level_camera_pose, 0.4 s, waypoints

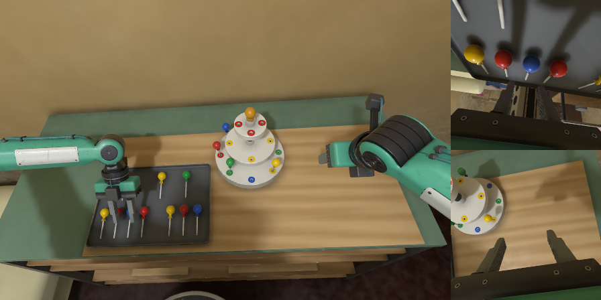R 231 521 309, -1 90 44, 100 0 2, 70. L -338 703 242, 1 77 -64, 100 0 1, 38. Base. Camera 763, -6 83 55, 100 7 0
R558630327499590544600500502070 L415676311501577436600500501038 B500500500

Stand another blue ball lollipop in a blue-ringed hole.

L416680310501577436600500502014
